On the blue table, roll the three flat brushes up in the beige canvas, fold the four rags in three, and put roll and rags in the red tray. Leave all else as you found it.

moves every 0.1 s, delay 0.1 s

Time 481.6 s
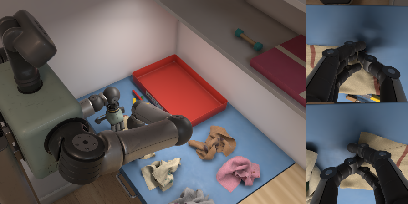C547 R487829480498600502439497579000t500504641i523493643m500516646r477496644e524718427 L460828516502600496449504586000t500510645i523505643m500494648r477503644e385774466

hold
L499502499
R500500498 L499501499
R501498498 L499498499
R501494499 L499495500
R501490499 L500491500
R501488500r500498499 L501488500501500499500t500486493r500501500
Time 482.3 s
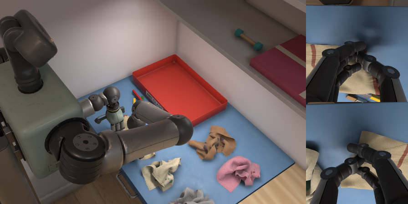C547 R487827480499600502439498579000t500504640i523493643m500516646r477495644e524716427 L460827516502600496449504586000t500509645i523505643m500493649r477503644e386774466

R501487500501500499500 L501487500m500515494
R501485500502501497500 L501486500503499498500
R502483500502501495500 L502484501504499496500i500501500
R503482501503501494500 L502483501505499496500
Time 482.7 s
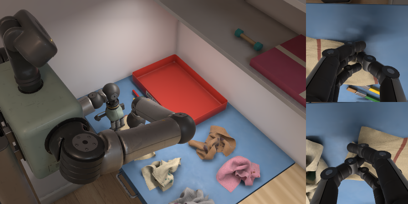C547 R488821480502600504439498580000t500504640i523493643m500516646r477493643e526713427 L461821517504600499448503585000t500509645i523505643m500493649r477504644e384774466

R503481501503500494500t500498501i500506502m500496499r500506502 L503482502505498496500
R504480501502500494500t500497501i500507502r500507502 L504481502505498495500t500486493
R505480501502501495500t500494503i500508503m500498500r500508503 L504480502505499495500
R504483501502501496500e502487503 L503483502504499497500
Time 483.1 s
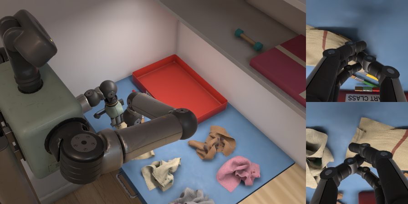C547 R490813481510599508440500580000t500502641i523498644m500516647r477499645e527708428 L463813518511599507446500584000t500509645i523506643m500493649r477504644e380774467

R503487500502500497500t500496502r500503501 L503487501502499498500
R501492500501500498500t500502499i500499499m500497498r500499499 L502492501
Rt500508495i500496497m500494497r500495497 L500497500501500499500
Rt500510494i500495497m500494497r500495497
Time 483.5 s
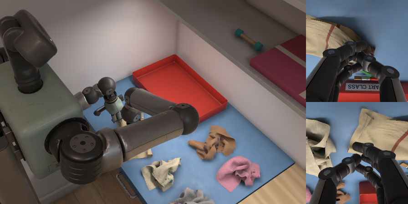C547 R491808482514599510440501580000t500499643i523501645m500514646r477501645e527705428 L464808519513599510445499584000t500508645i523506643m500493649r477504644e380774468

Rt500506497i500498499m500496499r500497499 L499500499
Rt500498501i500503502m500499500r500503502
R500499498501498500500t500495502i500506502m500499500r500506502 L501497500
R502498497502495500500t500485503i500515503m500505500r500515503 L503492500501500498500
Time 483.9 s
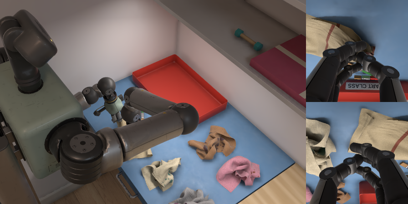C547 R491808482514599510440501580000t500501642i523499644m500516646r477499645e528705428 L464808519514598511446499584000t500508645i523506643m500493649r477504644e380774469

R504496494502492501500t500475503i500523502m500512500r500519501 L505486500502499497500
R505495492503488502500t500471502i500526501m500514500r500522501 L507481501503499495500
R507494491504485502500i500519500r500520500 L509477502504499494500
R508494491505484502500m500506500 L510476501504499494500
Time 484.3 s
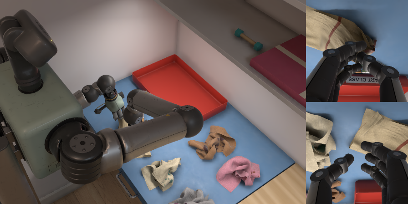C547 R493807479510598515429497570032t500477645i523523647m500527646r477520646e533703420 L466802520519597514444499583000t500508645i523506643m500493649r477504644e380774470

R508494491504483502500 L510476501504499494500
R509493491504483502500r500503500 L510476501504499494500
R509493492505484502500e512490472 L510475502504499493500
R508493492505485502500 L510476502504500493500
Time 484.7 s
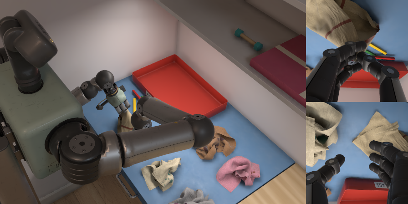C547 R497804476502597523414490550044t500468645i523530647m500530646r477530646e539699408 L471791521528594521443499582000t500508645i523506643m500493649r477504644e381774473

R509493492505485502500 L511476501505500494500
R511493492507485501500 L511476500505500494500
R512493492509486501500 L511477501505500493500
R514493493510487501500 L512477500505500492500
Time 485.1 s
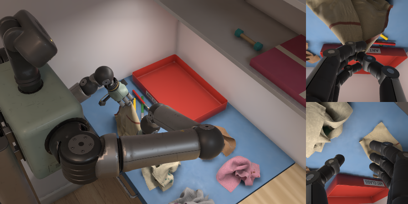C547 R501801473494595531405485528045t500468645i523530647m500530646r477530646e543697394 L476781522536589527443498582000t500508645i523506643m500493649r477504644e382774479

R515492494510487500500 L512476499505500493500
R516492495511486500500 L511476500505500493500
R516493495510486500500 L511477501505500493500
R516493495510486501500e500495472 L511477501504500493500
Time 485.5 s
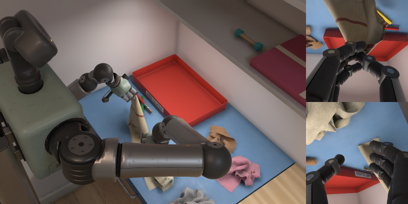C547 R508798471485589543402481506045t500468645i523530647m500531646r477530646e545696378 L482771522545582534442498582000t500508645i523506643m500493649r477504644e382773487

R515493496510486501500 L510477501504500493500
R515493497510487500500 L508477502505500492500
R513494497510488500500 L507477502505500493500
R513495498512488499500 L506477503505500493500
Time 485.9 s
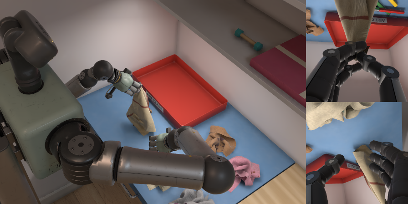C547 R515795470474582552403481483045t500468645i523530647m500531646r477530646e544695369 L487761523553574540442498581000t500508645i523506643m500492649r477504644e384771496

R512495498512488499500 L507478503505500493500
R512495498512488499500 L506479503504500494500
R513495499512489499500 L505478503504500494500e504492519
R512495499512489499500 L505478502505500493500
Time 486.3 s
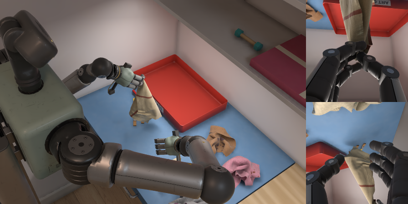C547 R520793470465572560408486462045t500468645i523530647m500531646r477530646e543696364 L490751525560566545442497581000t500508644i523506643m500492649r477504644e385768505

R511496499512488499500 L505479503505500493500
R511496500512488499500 L504479504504501494500
R510496500511490499500 L503480503504501494500
R507497500508493499500 L502485501503500495500
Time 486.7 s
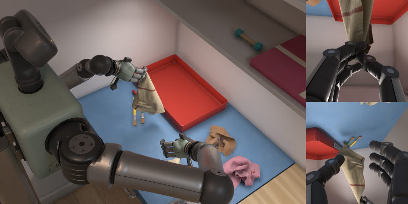C547 R526791470454561565417496445045t500468645i523530647m500531646r477530646e543698363 L493742526566557549442497581000t500508644i523506643m500492649r477504644e386764514

R504498500505495499500 L501490501502500497500
hold
R499499500501499500500
hold
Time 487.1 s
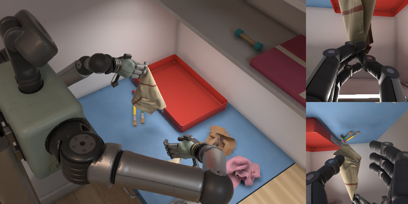C547 R528791470451557565420500440045t500468645i523530647m500531646r477530646e543699364 L494738527568553550442497581000t500508644i523506643m500492649r477504644e386763516

hold
hold
hold
hold
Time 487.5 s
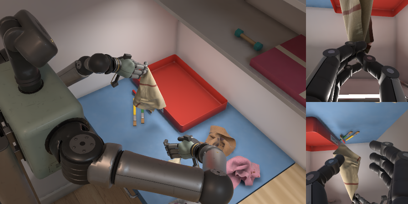C547 R528791470450557566420500440045t500468645i523530647m500531646r477530646e543699364 L493738527568553550442497581000t500508644i523506643m500492649r477504644e386763516

R498499501 L498499501
hold
hold
hold
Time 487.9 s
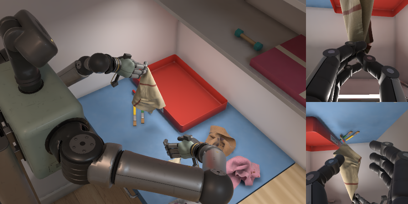C547 R527791470450557565420500440045t500468645i523530647m500531646r477530646e543699364 L493738527568553550442497581000t500508644i523506643m500492649r477504644e386763516

hold
hold
hold
hold
